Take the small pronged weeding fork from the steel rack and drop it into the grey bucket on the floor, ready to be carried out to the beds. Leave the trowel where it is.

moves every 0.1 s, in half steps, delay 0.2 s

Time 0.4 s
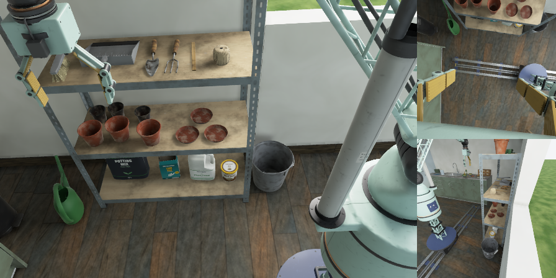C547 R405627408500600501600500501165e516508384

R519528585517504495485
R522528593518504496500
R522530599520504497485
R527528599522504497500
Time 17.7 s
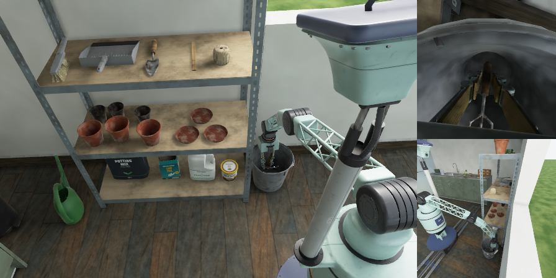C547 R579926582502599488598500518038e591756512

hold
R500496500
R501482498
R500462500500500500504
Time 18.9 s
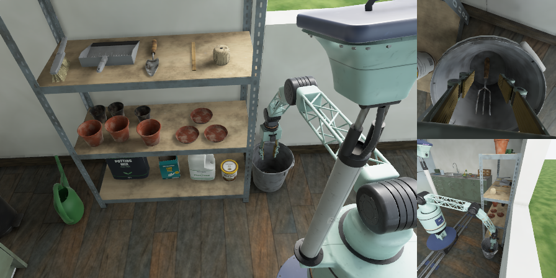C547 R579896582501600491598500518074e589718523

R499402502
R499406502
R500418500
R500428500
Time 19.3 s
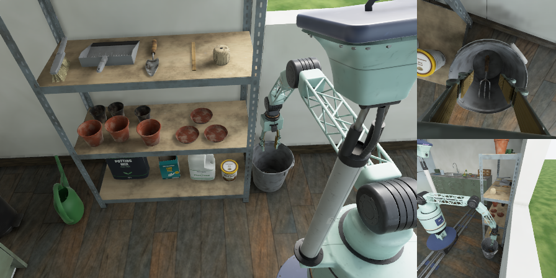C547 R579875582502599490598500518075e589696524

R500444500
R500460500
R500482500
hold
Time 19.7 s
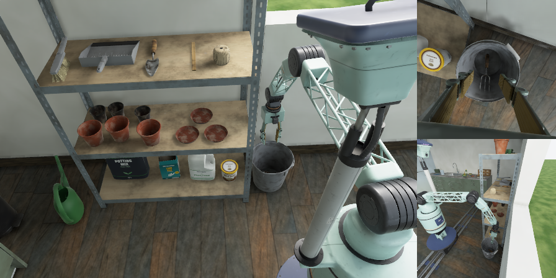C547 R579860581502599489598500518075e589681523

hold
R500500500
hold
hold
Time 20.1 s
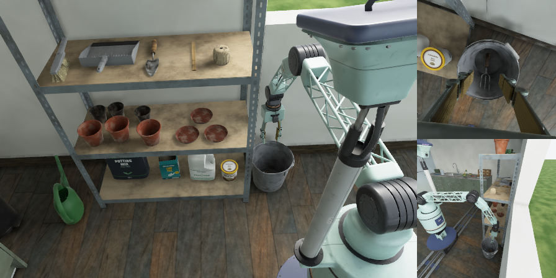C547 R579859582502599488598500518075e589679523

hold
hold
hold
hold
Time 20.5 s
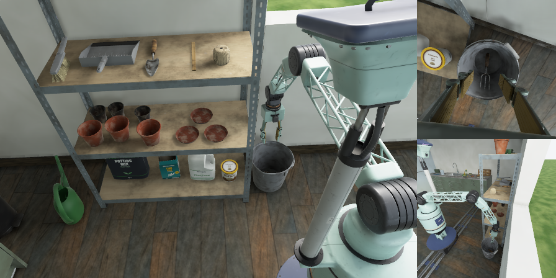C547 R579859582502599488598500518075e589679523

hold
hold
hold
hold
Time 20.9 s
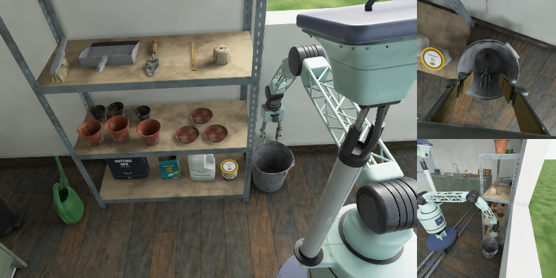C547 R579859582502599488598500518075e589679523

done
